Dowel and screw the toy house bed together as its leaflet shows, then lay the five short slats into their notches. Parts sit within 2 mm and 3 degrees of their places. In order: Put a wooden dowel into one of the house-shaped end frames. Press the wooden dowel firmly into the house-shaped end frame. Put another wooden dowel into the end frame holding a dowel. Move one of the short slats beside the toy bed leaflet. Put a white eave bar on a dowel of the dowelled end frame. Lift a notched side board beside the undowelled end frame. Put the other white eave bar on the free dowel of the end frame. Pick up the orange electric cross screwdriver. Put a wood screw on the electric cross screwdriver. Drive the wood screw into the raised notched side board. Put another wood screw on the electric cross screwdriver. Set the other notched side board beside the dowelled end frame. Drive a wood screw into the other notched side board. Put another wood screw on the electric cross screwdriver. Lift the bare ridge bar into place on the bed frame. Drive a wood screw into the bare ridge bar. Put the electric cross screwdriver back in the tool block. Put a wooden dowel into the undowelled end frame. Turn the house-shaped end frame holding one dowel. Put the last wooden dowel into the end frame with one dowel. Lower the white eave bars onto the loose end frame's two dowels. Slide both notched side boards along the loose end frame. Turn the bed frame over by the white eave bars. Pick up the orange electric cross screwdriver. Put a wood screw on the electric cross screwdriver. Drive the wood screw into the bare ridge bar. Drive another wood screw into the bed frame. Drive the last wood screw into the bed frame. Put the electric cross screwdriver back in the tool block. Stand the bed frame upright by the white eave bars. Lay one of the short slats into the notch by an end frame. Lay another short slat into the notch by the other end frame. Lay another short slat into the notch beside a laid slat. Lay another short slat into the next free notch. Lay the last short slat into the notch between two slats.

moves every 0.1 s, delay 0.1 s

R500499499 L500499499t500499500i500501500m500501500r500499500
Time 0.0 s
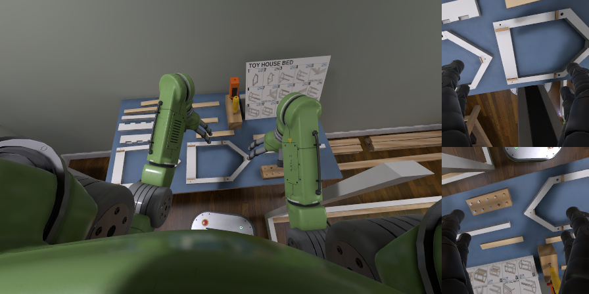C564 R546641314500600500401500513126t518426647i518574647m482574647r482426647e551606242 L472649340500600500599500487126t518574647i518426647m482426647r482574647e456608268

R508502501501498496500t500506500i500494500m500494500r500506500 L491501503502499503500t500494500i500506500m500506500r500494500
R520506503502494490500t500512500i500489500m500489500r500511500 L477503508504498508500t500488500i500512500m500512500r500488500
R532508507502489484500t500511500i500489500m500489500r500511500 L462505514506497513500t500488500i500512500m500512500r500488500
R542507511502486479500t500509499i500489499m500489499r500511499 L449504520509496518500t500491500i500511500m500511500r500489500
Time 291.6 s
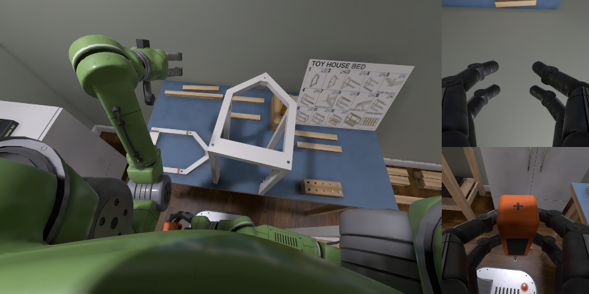C564 R460662254411545504503497600034t519478644i518528647m482527646r482476643e590627232 L462581361511558581401500514043t519529647i518470646m482471646r482529646e454613276

R500515499e501521500 L500516499e500517502
R500508499e501514500 L500508499e500510503
hold
hold
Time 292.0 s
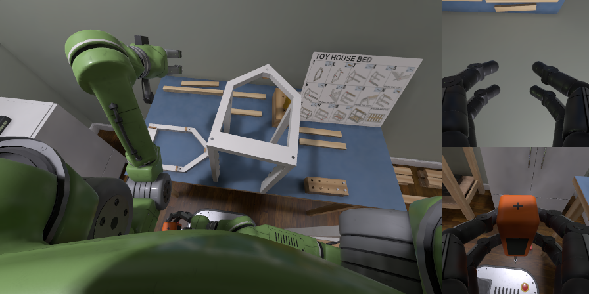C564 R460660254411545504503497600034t519478644i518528647m482527646r482476643e590628231 L462579361511558581401500514043t519529647i518470646m482471646r482529646e454612277

hold
hold
Ri499444464m499446465r499551463 L503512508499503502500t500499500i500501500
L507526518498506505500t500495500i500505500m500504500r500496500
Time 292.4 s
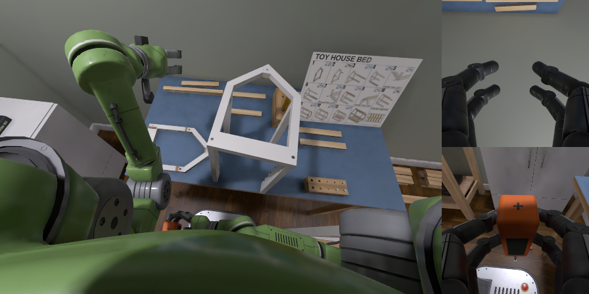C564 R460661254411545504503497600034t519478644i518528647m482527646r482476643e590628232 L463582363512558580401499515042t519529647i518471646m482471646r482529646e454613278

L510537527498508508500
L512543532498511509500t500495500m500504500r500496500
L513547535497513511500i500504500m500504500r500496500
L513547535496514512500t500492497i500511497m500511497r500489497
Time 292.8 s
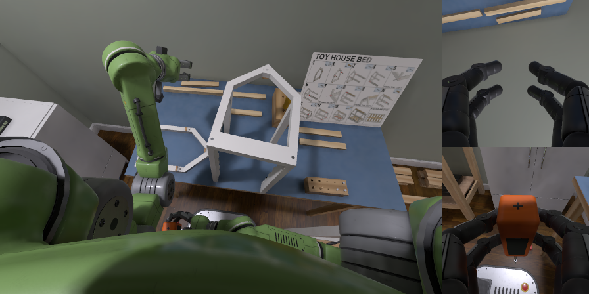C564 R460661254411545504503497600034t519478644i518528647m482527646r482476643e590628231 L468600376516564576406486531032t519523647i518475646m482475646r482525646e455620281

L514547535496515513500t500499500i500501500m500501500r500499500
L514547535496517514500t500494498i500507498m500507498r500493498
L513547535496518515500t500504502i500496502m500497502r500503502
L513547535496520516500t500503501
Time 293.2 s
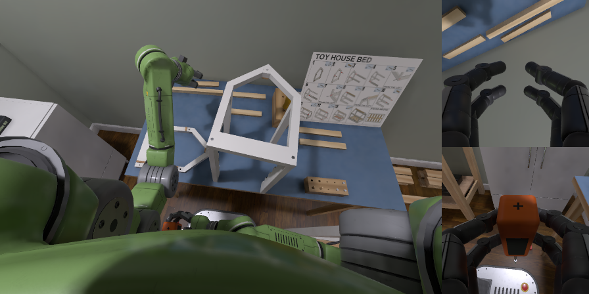C564 R460661254411545504503497600034t519478644i518528647m482527646r482476643e590628231 L473618389519571568418473551022t519519645i518481645m482481645r482519645e456622286

L513546535495522518500
L513543533494522520500
L512539529494523520500r500501500
L510535525495523520500
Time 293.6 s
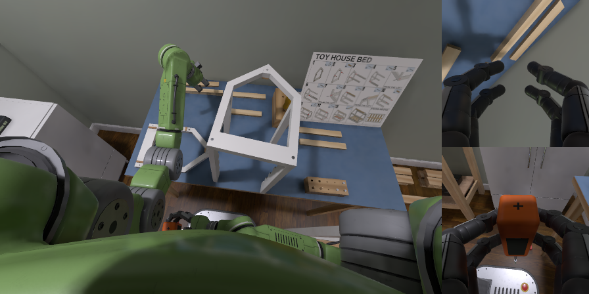C564 R460661254411545504503497600034t519478644i518528647m482527646r482476643e590628231 L479638404518582555449460576029t519522647i518478647m482478647r482522647e459620298

L507531521495523519500
L506528517495523519500
L504525514495521518500
L503522511495519516500
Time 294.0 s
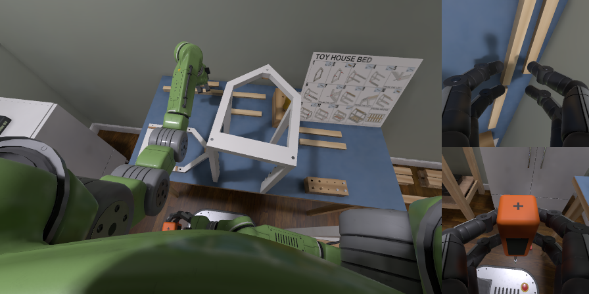C564 R460661254411545504503497600034t519478644i518528647m482527646r482476643e590628231 L482653413510590542490459591029t519523647i518477647m482478647r482522647e463613311

L502522509497512511500
L501521508499506506500
L500513505
hold
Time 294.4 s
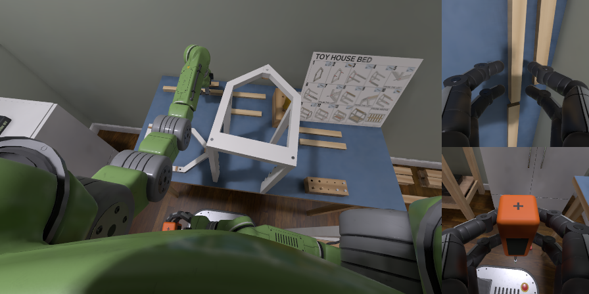C564 R460661254411545504503497600034t519478644i518528647m482527646r482476643e590628231 L483662417503593537510463593029t519523647i518477647m482478647r482522647e466607318

hold
L500499499
hold
L500501499
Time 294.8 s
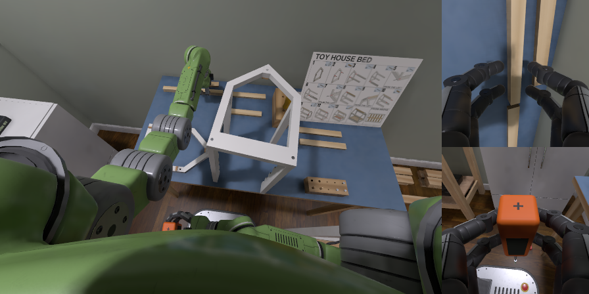C564 R460661254411545504503497600034t519478644i518528647m482527646r482476643e590628231 L483663417503593537510463592029t519523647i518477647m482478647r482522647e466607318

L500507503
R500499499 L500515506
L500517507501500499500
L500516506
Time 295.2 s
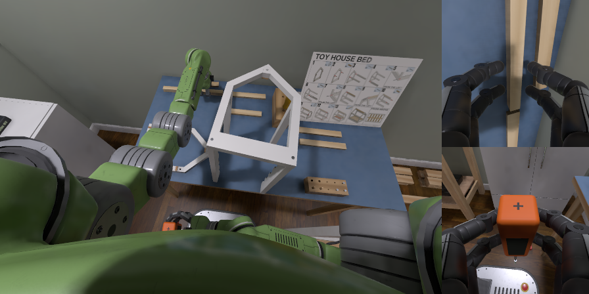C564 R460661254411545504503497600034t519478644i518528647m482527646r482476643e590628231 L483667419504593537510463592029t519523647i518477647m482478647r482522647e466606320

L500513505
L501510503
L500505501
Ri499444464m499446465r499551462
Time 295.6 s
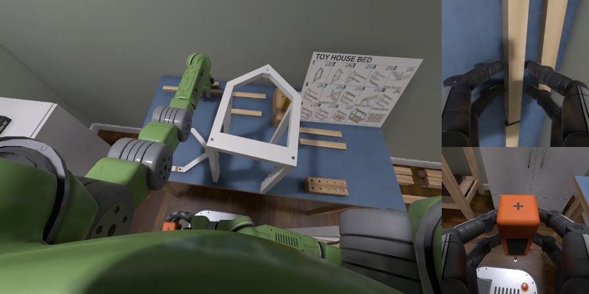C564 R460661254411545504503497600034t519478644i518528647m482527646r482476643e590628231 L483673421504593537509462592029t519523647i518477647m482478647r482522647e466603323

L500499499
L500499499500500500500t500497500i500503500m500503500r500497500
Lt500492500i500509500m500509500r500491500
Lt500495500i500503500m500503500r500497500
Lt500489496i500517494m500517494r500484494
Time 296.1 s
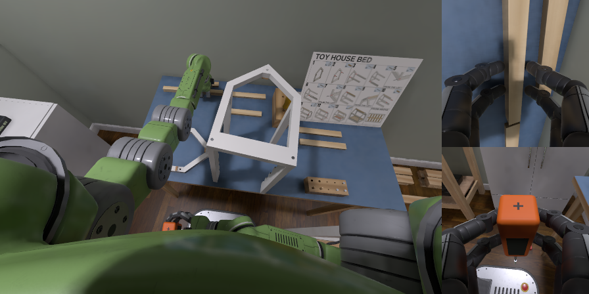C564 R460661254411545504503497600034t519478644i518528647m482527646r482476643e590628231 L483673422504593538509462592024t519520647i518480647m482480647r482520647e466603323

Lt500475487i500537479m500537478r500464479
Lt500463475i500551460m500551459r500450461
Lt500462474i500551458m500551457r500450459
Lt500464475m500551459r500451461
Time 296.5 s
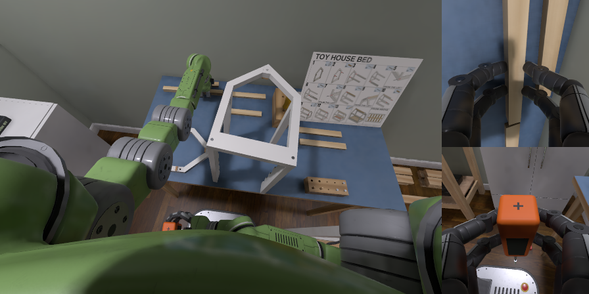C564 R460661254411545504503497600034t519478644i518528647m482527646r482476643e590628231 L483673422504593538509462592013t519514644i518485645m482485645r482514644e466602323

Lt500481487i500537469m500540468r500450459
Lt499483489r500449458
Lm500538469
L500500498i500539467
L500488498t500482488r500449457
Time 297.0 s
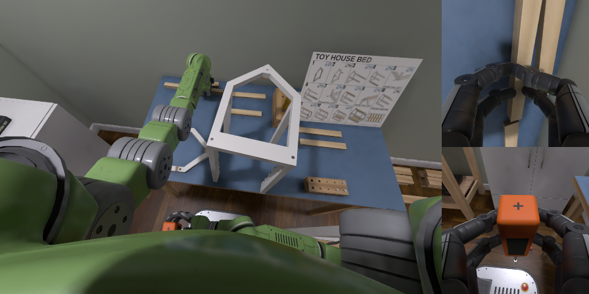C564 R460661254411545504503497600034t519478644i518528647m482527646r482476643e590628231 L483672422504592538509462592000t518501637i518494642m482494641r482517647e466603323

L499472498499500498500
L499456499494501489500
L500447498489503481500
L502443497488504478500
